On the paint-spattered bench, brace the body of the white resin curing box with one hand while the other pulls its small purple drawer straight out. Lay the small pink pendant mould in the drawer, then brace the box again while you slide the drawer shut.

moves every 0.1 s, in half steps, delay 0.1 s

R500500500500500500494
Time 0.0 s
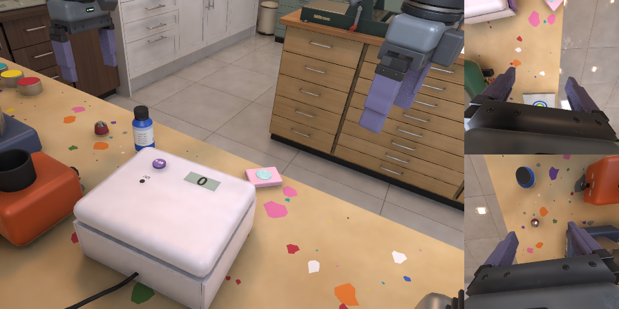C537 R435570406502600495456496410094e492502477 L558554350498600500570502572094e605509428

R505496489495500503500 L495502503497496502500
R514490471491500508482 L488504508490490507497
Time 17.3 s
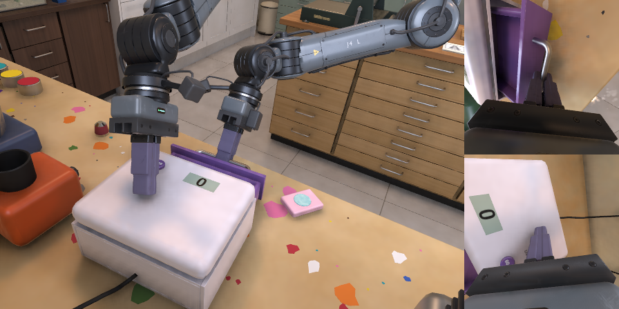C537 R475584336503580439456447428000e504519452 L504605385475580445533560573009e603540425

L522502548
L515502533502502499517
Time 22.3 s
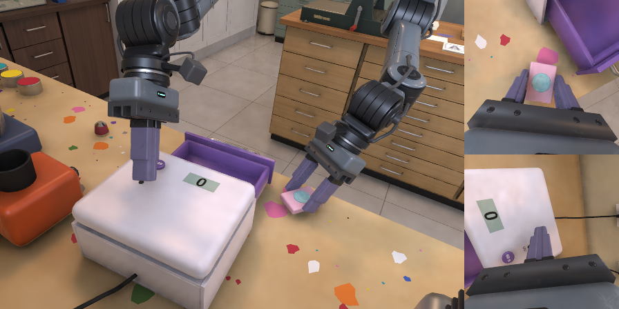C537 R475578337503580440455448428000e505521454 L539606364452585478458500591049e606544454

L457418505e488498501
L441422508500496500500e488498493
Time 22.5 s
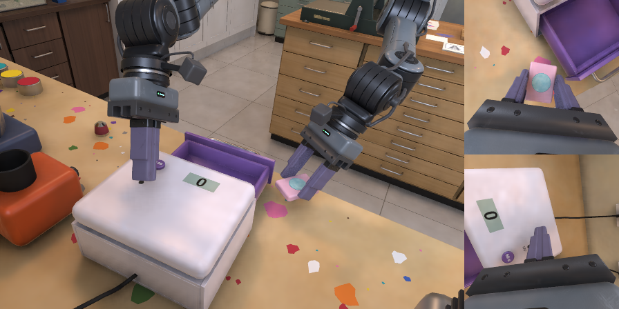C537 R475578337503580440455447428000e505521454 L534597365452585478458500591049e604544454

L426438511500492500500e485498488
L405460516501488502500e479498480
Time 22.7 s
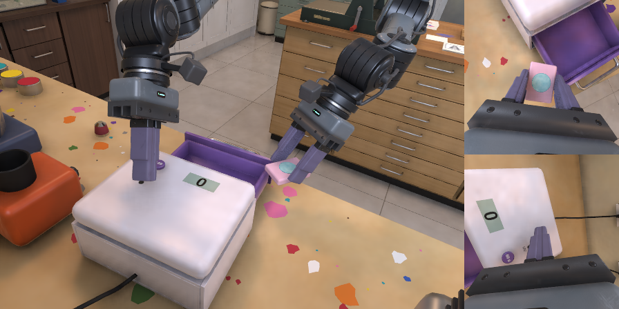C537 R475578337503580440455447428000e505521454 L526590366453585477455500589049e602544453

L399484517500486500500e476496471
L400504516499486498500e474494462
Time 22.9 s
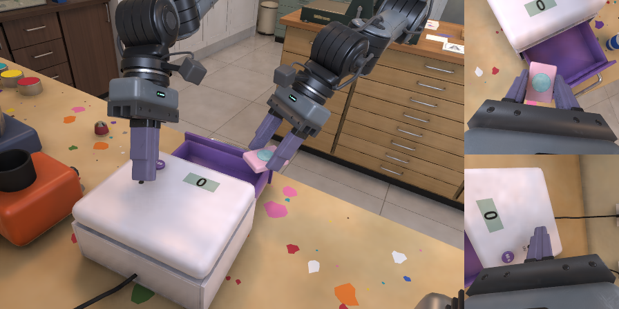C537 R475578337503580440455447428000e505521454 L515588368454585475451499587049e599543450

L409522515498486501500e474492455
L438550508498490501500e483492461
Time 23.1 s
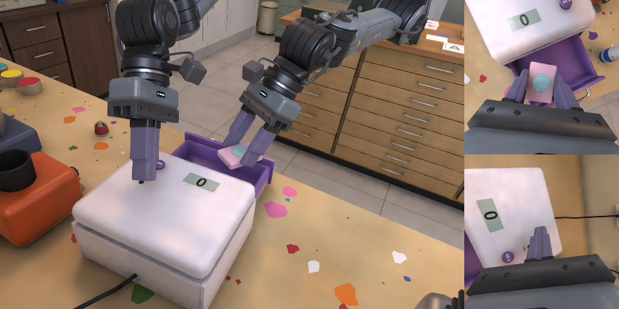C537 R475578337503580440455447428000e505521454 L504590369456585472446500584049e597543445

L468572500e485492474
L489572495500498500500e488494486
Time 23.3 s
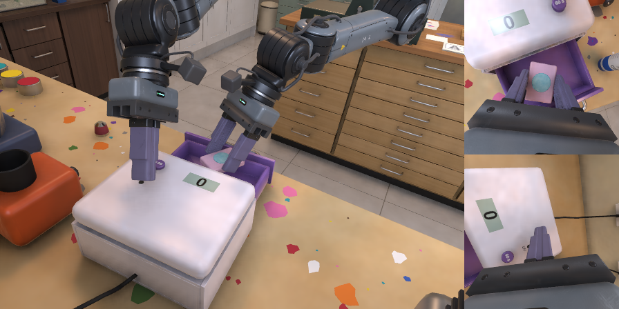C537 R475578337503580440455447428000e505521454 L500598369456585471444500583049e595542441

L498558497e490496492
L502534499e495498496
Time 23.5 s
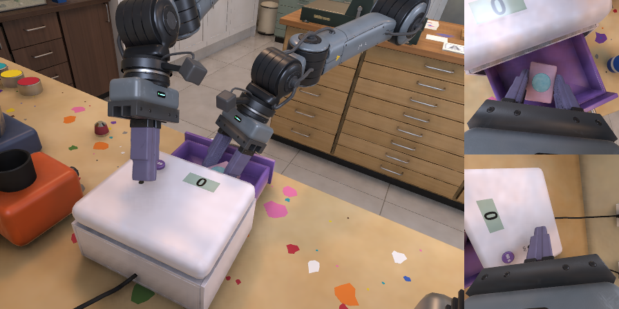C537 R475578337503580440455447428000e505521454 L500605369457585470444500583049e593541440

L500514500500500500515e499500498
L500504500
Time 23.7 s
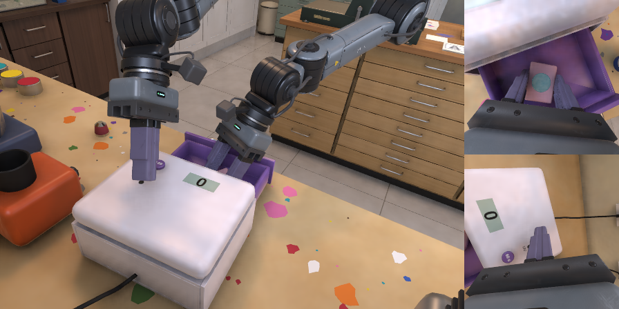C537 R475578337503580440455447428000e505521454 L500606369457585470444500583049e593541440

hold
hold
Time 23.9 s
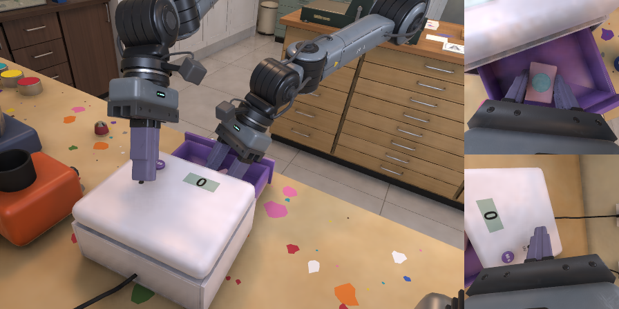C537 R475578337503580440455447428000e505521454 L500607369457585470444500583053e593541440

hold
hold
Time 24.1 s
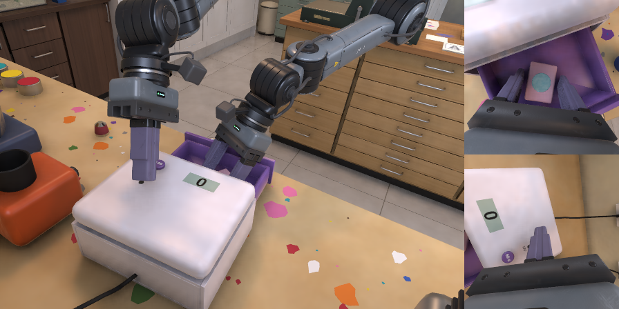C537 R475578337503580440455447428000e505521454 L500607369457585470444500583064e593541440

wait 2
R500508500 L502480503
R500518500 L504456509501500502497
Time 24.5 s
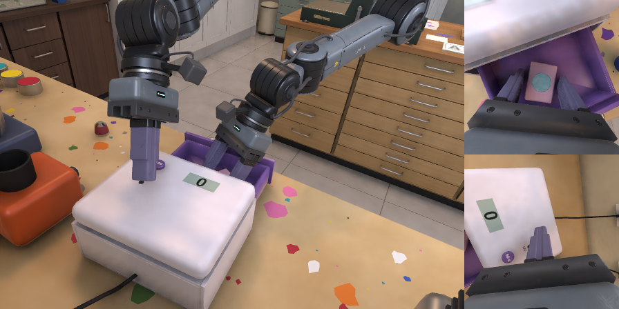C537 R475578337503580440455447428000e505521454 L500606369457585470444500583064e594541441

R500522500 L510434522
R500522500 L514426536498500501480
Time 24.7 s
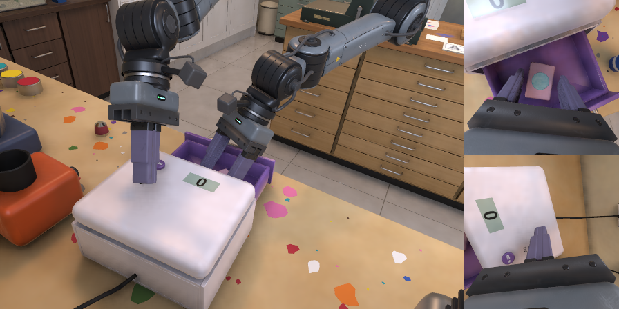C537 R475581337503580440455448428000e504520453 L501600370456585471444499583064e596542444

R500520500 L524450561e532510558
R498518501 L535484585498500501463e539508580
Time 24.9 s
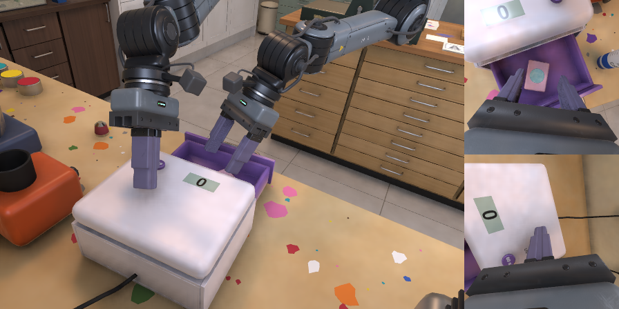C537 R475583336503580440455448428000e504520453 L503592375455584470444500583057e599543449

R499514503 L537506598498500504500e548504586
R499512503 L536514594498500504475
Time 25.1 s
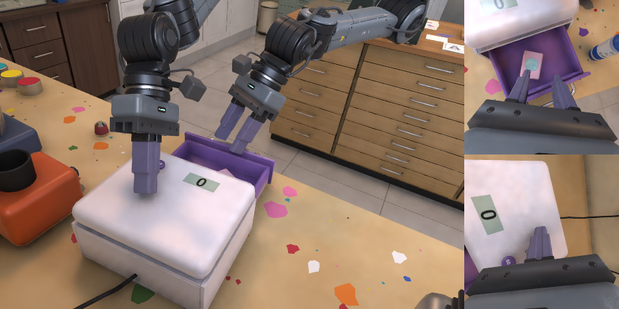C537 R475584336503580440455447428000e503519452 L507591385455584470444500583029e605544459

L533530581498500504500
L526546564497500502493
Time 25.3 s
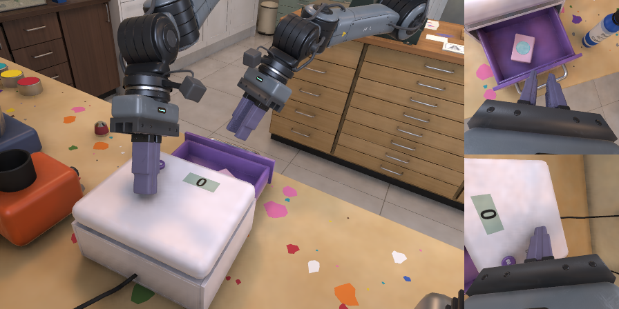C537 R475584336503580440456447428000e503520453 L511593395453583469444500583011e610544466

L514562539498500501500e520498523
L504568509500500500495e501500502
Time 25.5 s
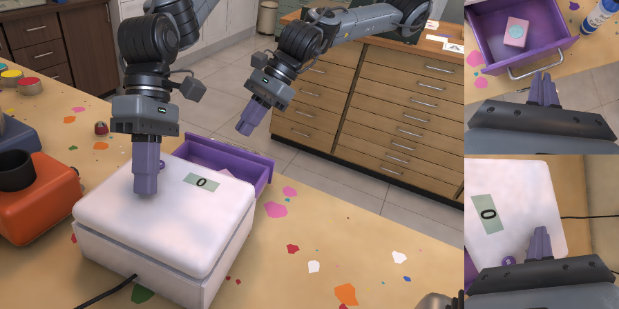C537 R475584336503580440456447428000e503520453 L513599402453582468444500583002e613543469

L494550484e487502487
L487524473e479502480
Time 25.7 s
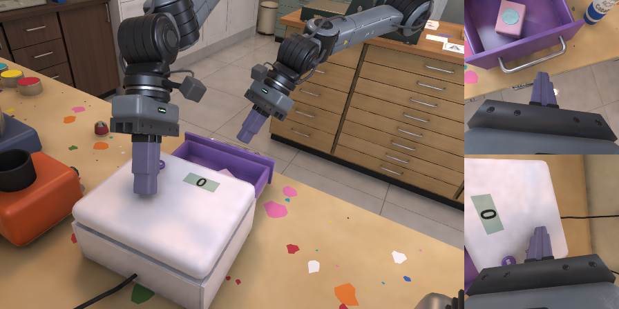C537 R475584336503580440455447428000e503520453 L513607401453582468444500583000e611543468

L483508463e476502475
L481502460e474502469
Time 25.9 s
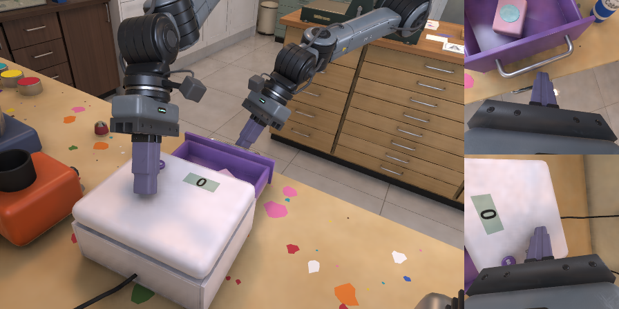C537 R475584336503580440455447428000e503520453 L511608398453582468444500583000e609544465

L476500449e474504455
L470498438e469502446
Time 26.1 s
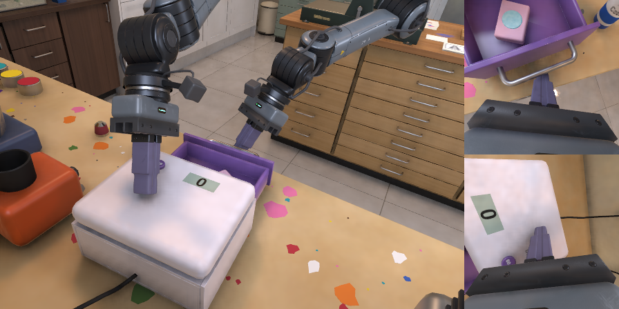C537 R475584336503580440455447428000e503520453 L509609393453582468444500583000e606544460

L470498433e467498443
L471498435e467494443
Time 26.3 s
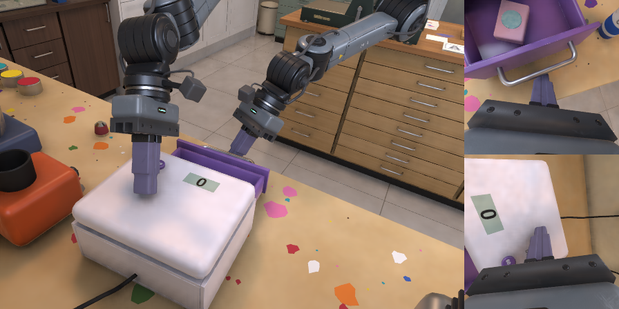C537 R475584336503580440455447428000e503520453 L506609386453582468444500583000e602544454

L474498440e470492448
L478498450e478492452
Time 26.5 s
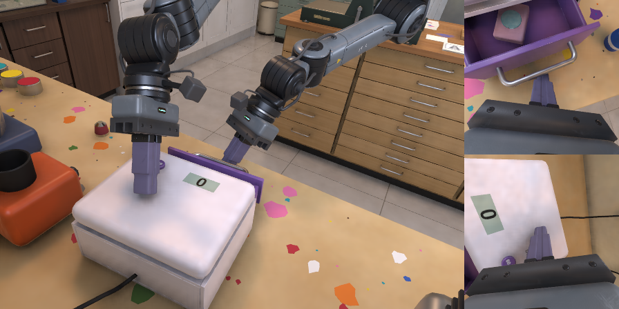C537 R475584336503580440455447428000e503520453 L502609379453582468444500583000e598543448

L484498465e486494464
L490498478
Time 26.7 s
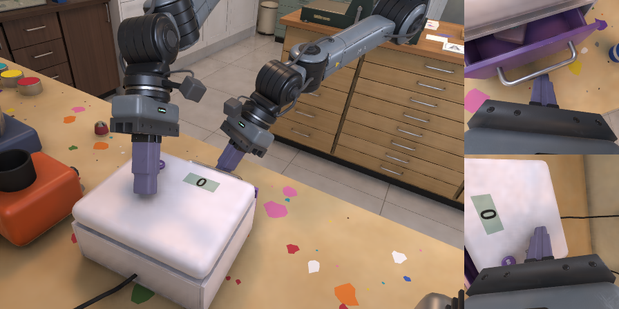C537 R475584336503580440455447428000e503520453 L500609374453582468444500583000e596542443

L493498483
L494498484
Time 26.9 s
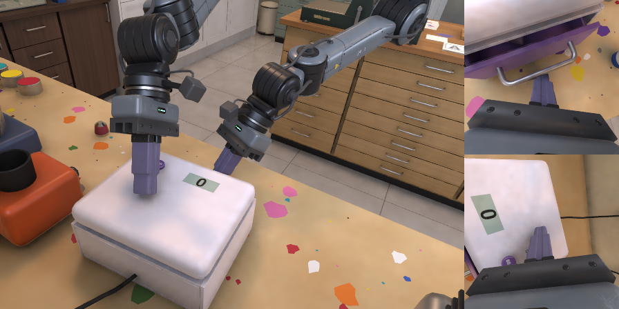C537 R475584336503580440455447428000e503520453 L499609372453582468444500583000e595542442

L496498491
hold
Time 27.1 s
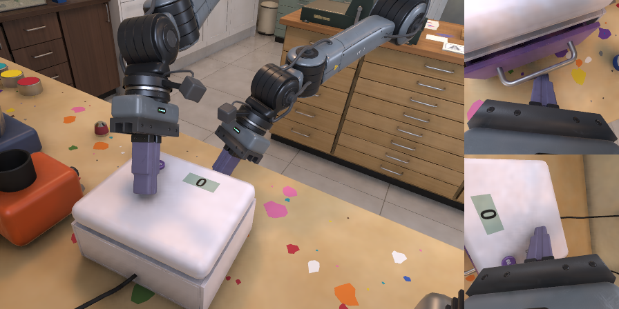C537 R475584336503579439455447428000e503519453 L498609370453582468444500583000e594541441

hold
R501496504 L508486509500500500513
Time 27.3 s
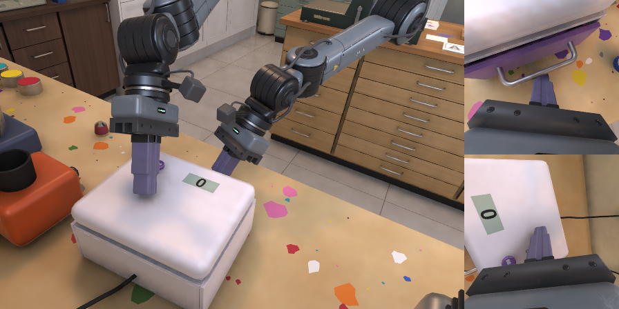C537 R475584336503579439455447428000e503519452 L498609370453582468444500583000e594541441

R502480506502500499528 L519472518500500500540
R501452512 L531460528500500500540e528510549
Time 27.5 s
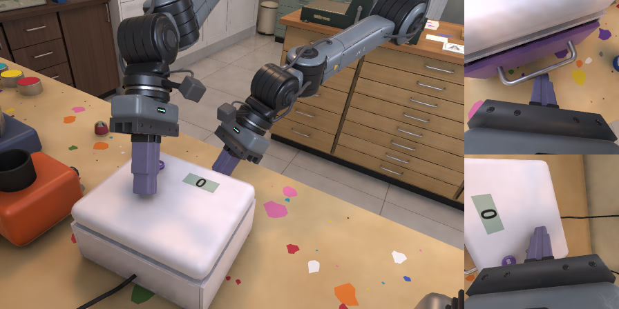C537 R475583337503580440455447428000e504520453 L499606371453582468444500583000e596542444

R501436519500500500540e517526525 L539452537500500500540e532510558
R499432527500500500540e515524526 L541446543500500500540e536506558
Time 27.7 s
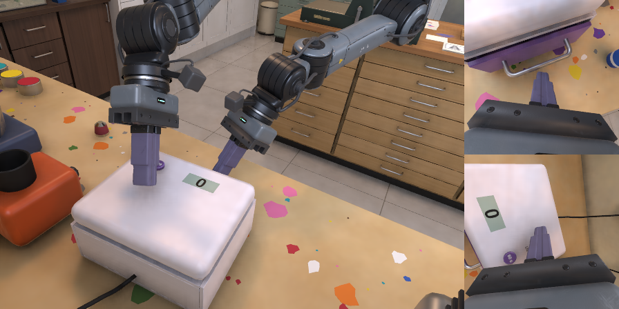C537 R475577338503580440455447428000e506523456 L503601374453582468444500583006e600544450

R497436528500500500540e514520522 L538448539500500500540e533504550
R499450520500500500540e506514516 L530460530500500500540e522502540
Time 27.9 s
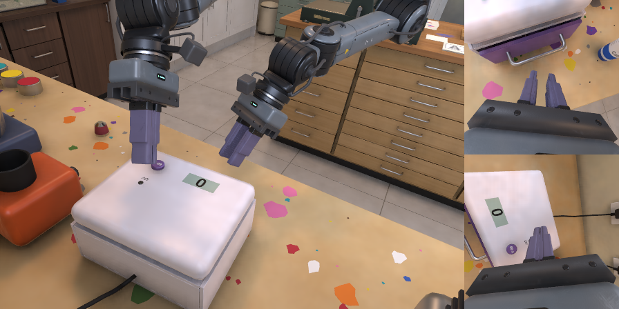C537 R475569342503580440455447428014e508526459 L508595379452582468444500583035e604544456

R500466514500500500540e496510512 L521474520500500500538e515500526
R498482508500500500540 L509486511e508500512
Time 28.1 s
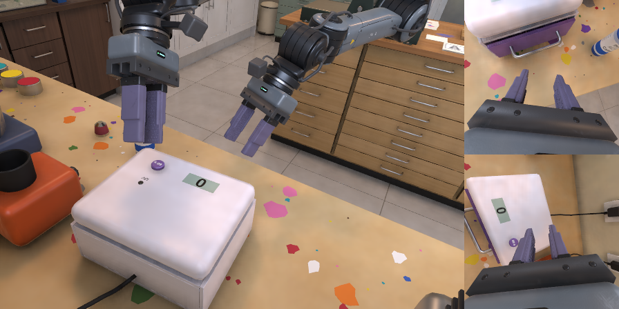C537 R475564344503580440455447428043e508527460 L511591382452582468444500583064e606544459

R499496503500500500529
hold
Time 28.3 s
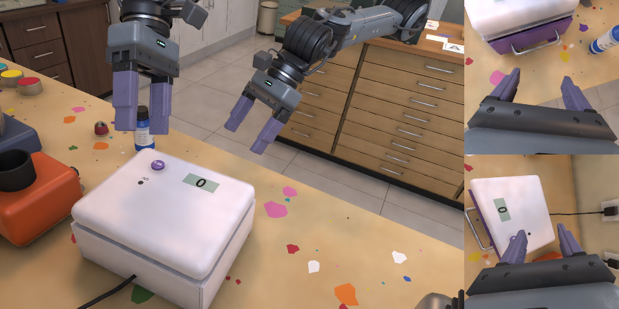C537 R475563344503580440455447428072e508527461 L512590383452582468444500583080e606544460

hold
hold
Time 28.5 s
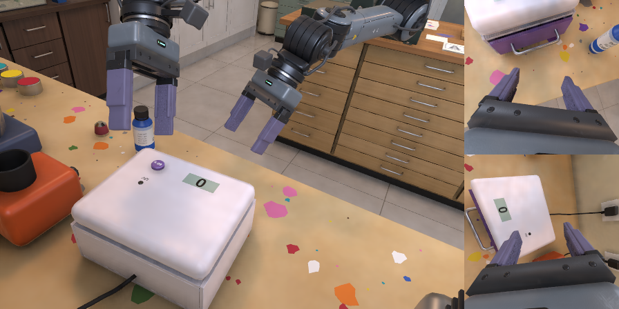C537 R475563344503580440455447428079e508527461 L512590383452582468444500583080e606544460

hold
hold
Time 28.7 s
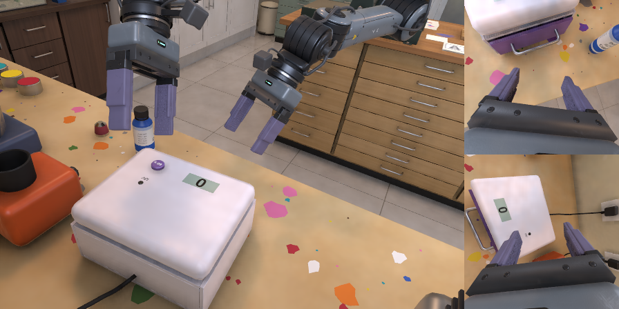C537 R475563344503580440455447428079e508527461 L512590383452582468444500583080e606544460

hold
hold
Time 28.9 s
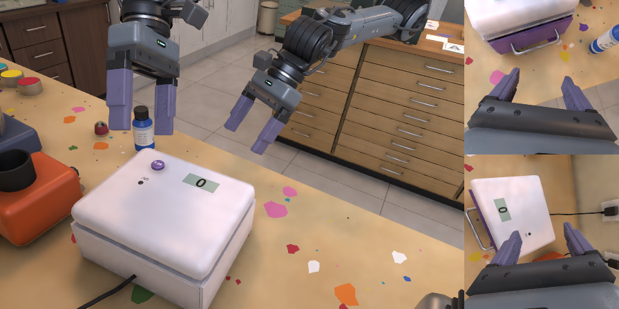C537 R475563344503580440455447428079e508527460 L512590383452582468444500583080e606544460

hold
hold
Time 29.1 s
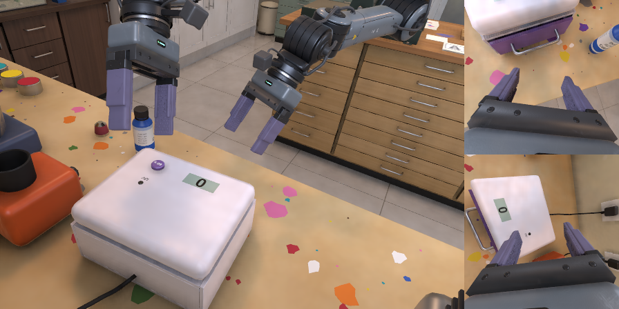C537 R475563344503580440455447428079e508527460 L512590383452582468444500583080e606544460

done
